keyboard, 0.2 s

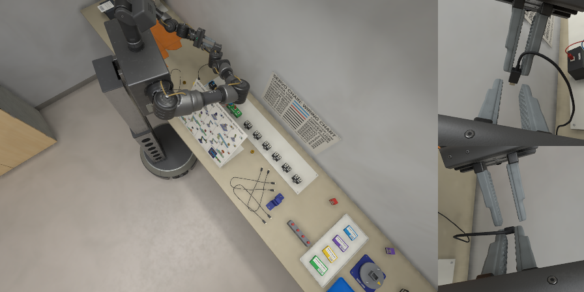R 51 1181 1081, 5 46 89, 30 -85 43, 12. L 34 1190 1115, 94 19 -28, -30 85 -43, 24. Base. Camera 2284, 6 94 32, 100 -6 0

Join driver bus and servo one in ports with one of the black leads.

R> a4 r7 s19 k2 j1 x11 L> a28 r6 w19 k1 q3 j4
